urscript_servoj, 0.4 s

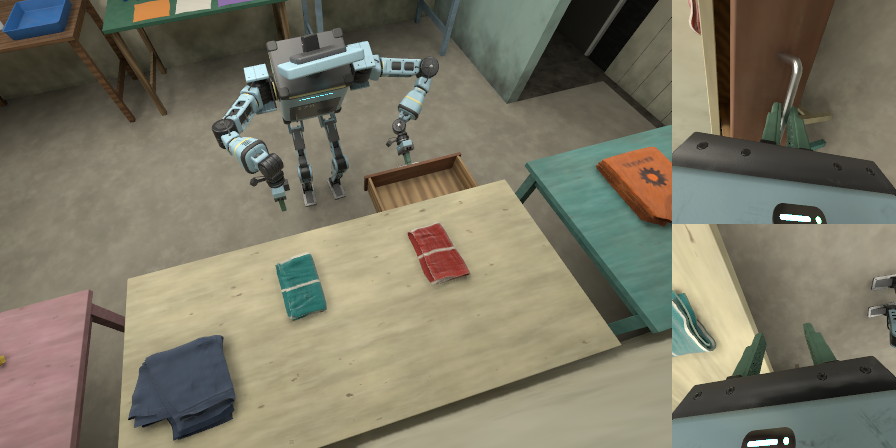R joints 132 36 -89 70 -90 93 -56, 658 -276 909, 12 0 -99, -99 0 -12, 54. L joints 102 84 -112 128 -21 -46 18, 486 391 713, 87 0 -50, -50 -1 -87, 10. Torso joints 294. Base. Camera 1445 -224 2000, -49 11 -86, 27 96 -4
servoj([2.3125, 0.6311, -1.5455, 1.2291, -1.5661, 1.6179, -0.9750]) # right
rq_move(131) # right
servoj([1.7774, 1.4645, -1.9608, 2.2273, -0.3681, -0.7969, 0.3107]) # left
rq_move(233) # left
set_torso([0.294])
set_base([0.000, 0.000, 0.0000])

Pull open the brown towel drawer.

servoj([2.3135, 0.6341, -1.5451, 1.2350, -1.5661, 1.6183, -0.9721]) # right
servoj([1.7574, 1.4964, -1.9691, 2.2686, -0.3928, -0.8185, 0.3163]) # left
rq_move(254) # left
